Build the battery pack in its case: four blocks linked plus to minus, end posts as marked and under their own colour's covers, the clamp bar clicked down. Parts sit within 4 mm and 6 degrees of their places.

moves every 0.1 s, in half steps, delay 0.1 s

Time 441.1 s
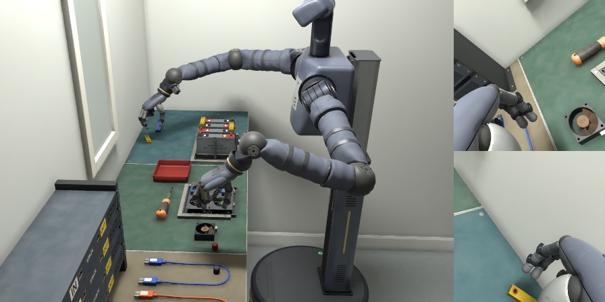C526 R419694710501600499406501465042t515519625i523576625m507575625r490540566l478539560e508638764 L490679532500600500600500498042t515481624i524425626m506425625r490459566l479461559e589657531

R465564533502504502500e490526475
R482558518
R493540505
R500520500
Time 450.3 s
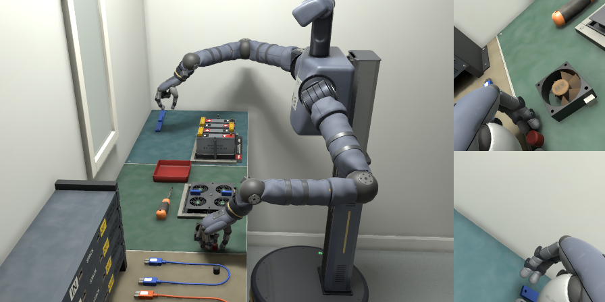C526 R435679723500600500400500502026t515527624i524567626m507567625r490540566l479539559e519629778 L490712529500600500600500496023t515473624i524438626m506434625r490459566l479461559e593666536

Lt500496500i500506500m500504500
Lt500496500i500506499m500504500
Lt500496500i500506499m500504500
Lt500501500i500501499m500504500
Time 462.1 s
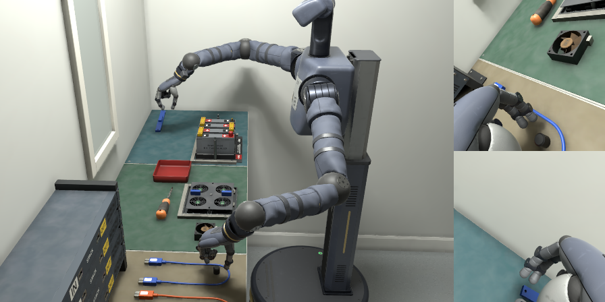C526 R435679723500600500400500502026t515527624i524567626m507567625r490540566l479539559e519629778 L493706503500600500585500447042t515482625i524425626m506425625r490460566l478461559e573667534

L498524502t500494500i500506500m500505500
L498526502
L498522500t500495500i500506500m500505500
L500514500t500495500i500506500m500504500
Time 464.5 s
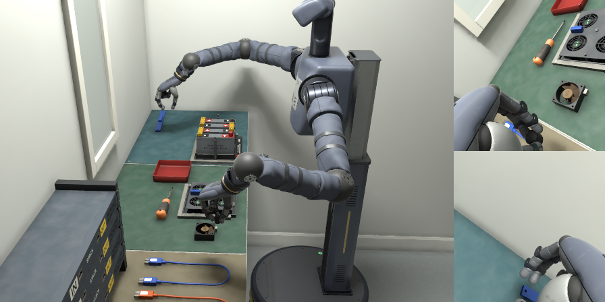C526 R435679723500600500400500502026t515527624i524567626m507567625r490540566l479539559e519629778 L493679521500600499580500440009t514466624i525444626m506440625r491460558l479460552e575663532

L507498609502516500500t503487496r499499499l500499499
L507500609502516500500
L507502609502516500500
L505502609502516500500r500498499l500499500
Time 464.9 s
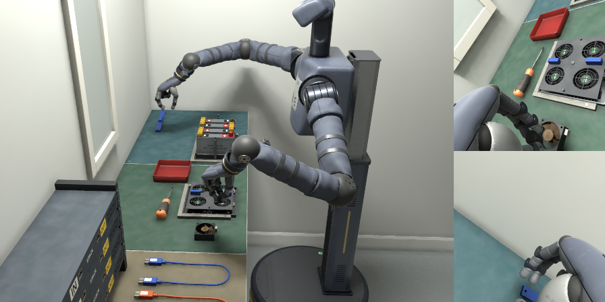C526 R435679723500600500400500502026t515527624i524567626m507567625r490540566l479539559e519629778 L495679545500600499572500430009t515466625i525444626m507441625r490459557l479459551e578668534

L505500609502516500500
L505500609502516500500
L505500609500516500500
L505500609500516500500
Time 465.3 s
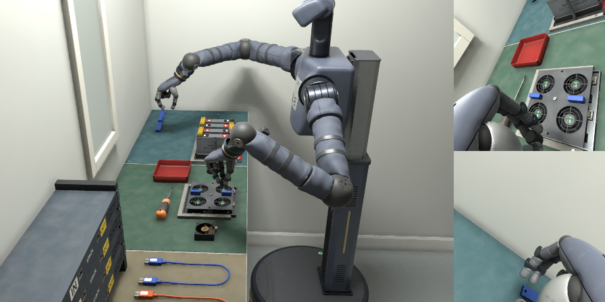C526 R435679723500600500400500502026t515527624i524567626m507567625r490540566l479539559e519629778 L496679573500600499561499421009t515466625i525444626m507441625r490457556l478458551e575669534

L505500609502514500500
L505500609502514500500
L505500609502516500500
L505500609502516500500
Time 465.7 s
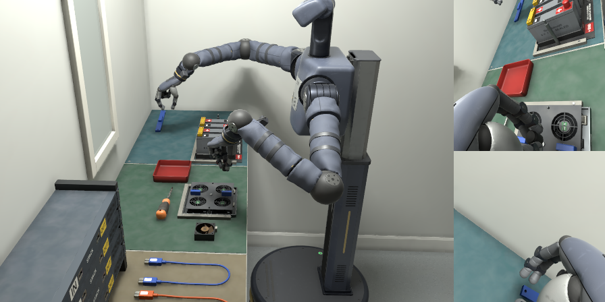C526 R435679723500600500400500502026t515527624i524567626m507567625r490540566l479539559e519629778 L498679597501600499552499414009t515466625i525444626m507441625r490457556l478458551e565664532

L505500609502514500500e417524530
L503498609502514500500e408546551
L503498611502516500500e403548565
L505500611502516502500e408544573
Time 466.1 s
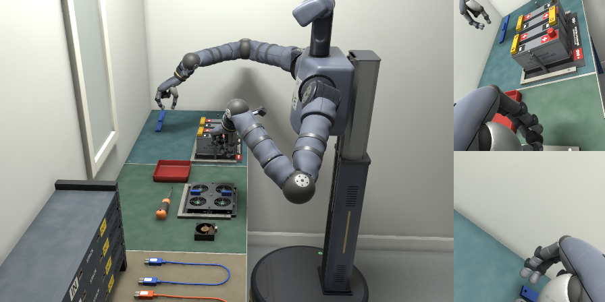C526 R435678723500600500400500502026t515527624i524567626m507567625r490540566l479539559e519629778 L499679618501600499543499410009t515466625i525444626m507441625r490457556l478458551e550669539

L505500609502516502500e411538582
L507498609502516500500t504488496i497508496e417530588
L507498609500514500500e422522593
L505500607500514500500e432516596
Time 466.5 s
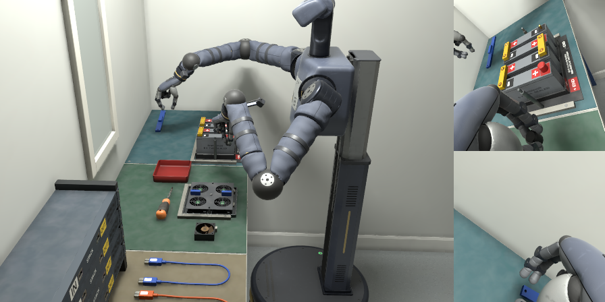C526 R435679723500600500400500502026t515527624i524567626m507567625r490540566l479539559e519629778 L500679643500600500531499405009t515466625i524444626m507441625r490457556l478458551e530677557

L507500607502516500500
L507500609502516500500
L507500609502516500500
L507500609502516500500
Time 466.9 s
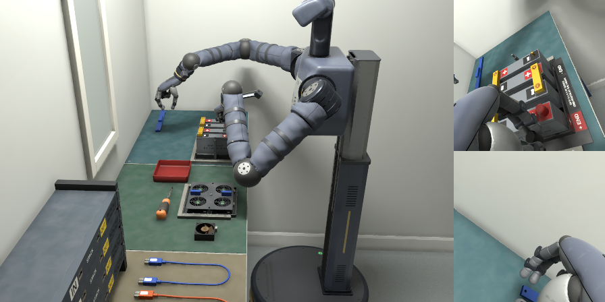C526 R435679723500600500400500502026t515527624i524567626m507567625r490540566l479539559e519629778 L502679670501600499518499402009t516466624i524443626m507441625r490457556l478458551e513679584

L507498609502514500500e461482589
L505498607502514502500e462468581
L505500607502516502500e472472584
L505500607502516500500
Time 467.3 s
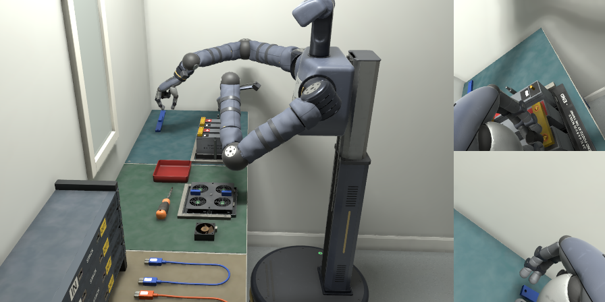C526 R434679723500600500400500502026t515527624i524567626m507567625r490540566l479539559e519629778 L503679694500600499506499400009t516466624i524443626m507441625r490457556l478458551e505674604

L508502603502514500500e484468581
L507506593502512500500t501488496i499508497e478450560
L503514567502508500500e481456532
L500520536502506500500e487470513
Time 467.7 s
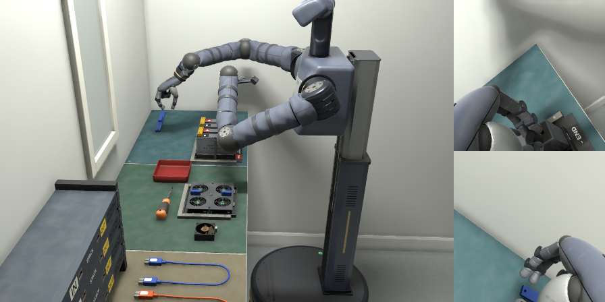C526 R435679724500600500400500502026t515527624i524567626m507567625r490540566l479539559e519629778 L505680713500600499497499400009t515466624i525444626m507441625r490457556l478458551e502667616

L499514514e494488499
Le498498496
hold
hold
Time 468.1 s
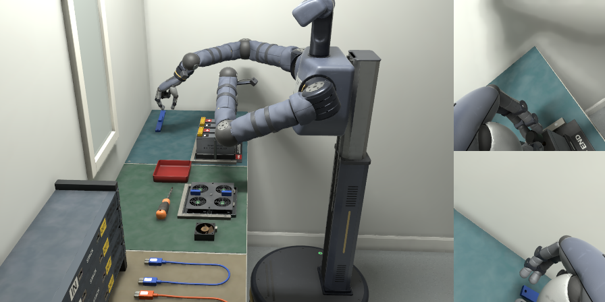C526 R435679723500600500400500502026t515527624i524567626m507567625r490540566l479539559e519629778 L504683716500600500496500400009t515466624i525444625m507441625r490457556l478458551e500663618

L500500498504500500500e499500492
L498502496508500501500e496496481
L499502494508500501500e494494477
L501502494506500503500e496496481
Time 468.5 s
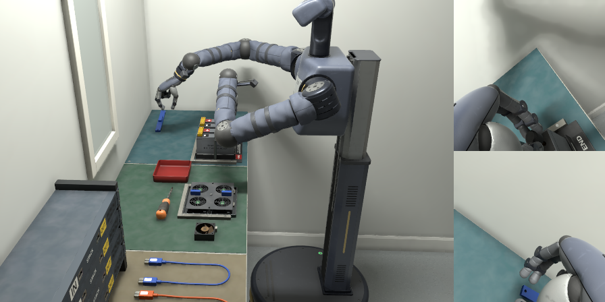C526 R434679723500600500400500502026t515527624i524567626m507567625r490540566l479539559e519629778 L504683716499600504496504400009t515466624i525444625m507441625r490457556l478458551e499662615

L502504498504500502500e499500490
L500510500e501504494
L500514500
L500514500
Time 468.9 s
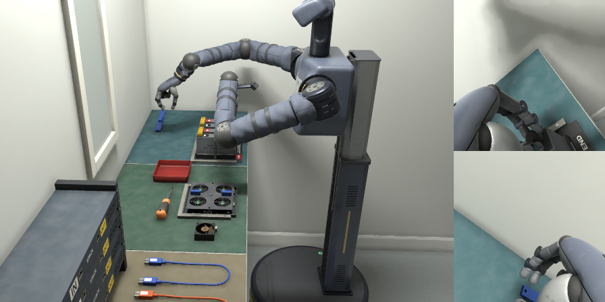C526 R435679724500600500400500502026t515527624i524567626m507567625r490540566l479539559e519629778 L504685716498600505495505400009t515466624i525444625m507441625r490457556l478458551e499662613

L500512500
L500512500t503488497i497507498m499506497
hold
hold
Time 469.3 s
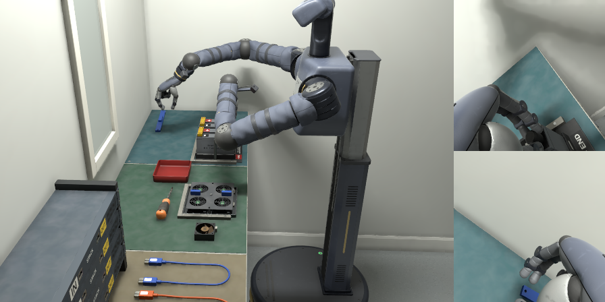C526 R435679723500600500400500502026t515527624i524567626m507567625r490540566l479539559e519629778 L504688716498600505496505400009t515466624i524444626m506441625r490457556l478458551e500664613

hold
Rt500492500i500508500m500508500 Lt501494499i499504499m500502499
Lt499500500i501500500m501500500
Rt500493500 Lt500501500i500499500m500498500
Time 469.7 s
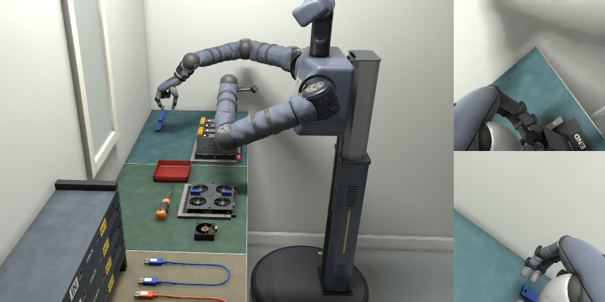C526 R435679723500600500400500502037t515521624i524573626m507573625r490540566l479539559e519629778 L504687716498600505495505400010t515467625i524443626m506441625r490457556l478458551e500664613

Lt500503500i500497500m500497500
Lt500503500i499496500m500496500
Lt500507499i500489499m500492500r500501502l500501501
Lt500505499i500491499m500494500r500503503l500501503
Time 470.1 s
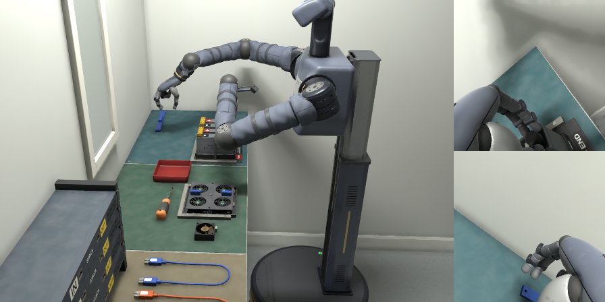C526 R435679723500600500400500502042t515518624i524575626m507575625r490540566l479539559e519629778 L504688716498600505495505400017t515470625i524440626m506437625r490457556l478458551e500664613

Li500494499m500497500r500502506l500501503
Li500499500r500501504l501501506
Lr500500503l501501505
R497502508 L500490498r500500502
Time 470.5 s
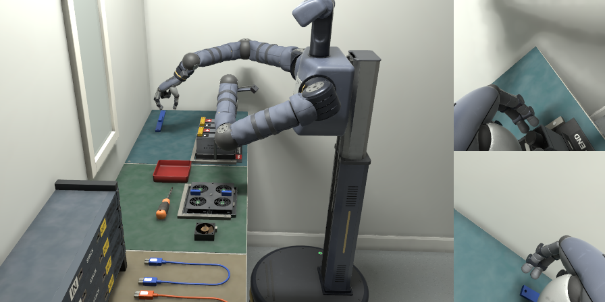C526 R435679723500600500400500502042t515518624i524575626m507575625r490540566l479539559e519629778 L504688716498600505495505400027t515474624i524432625m506433625r490460562l479460557e500664613

R492508523 L500474498r500500502
R485514545 L497466492500498500500r500500502l500500501
R480522564500498500500 L494468477500496500500r500500502
R476526578 L491478453498494498500r500500502l500501501
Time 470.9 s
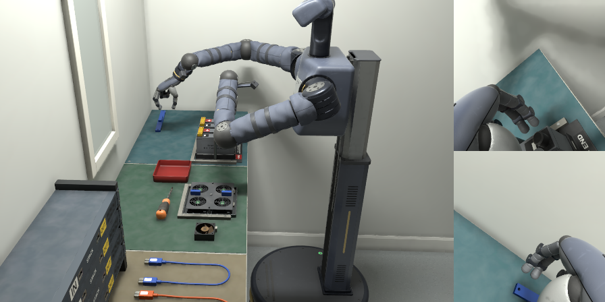C526 R432681731500600500400500502042t515518624i524575626m507575625r490540566l479539559e520630779 L504682714498600505497505400027t515474624i524432625m506433625r490460564l479460559e499662613

R474528584500498500500e517508514 L487490430498490498500
R471528586500496500500e511506509 L482496414498488500500
R471528588e506508505 L481498406498486500500
R473532586500498502500 L481498404498486498500
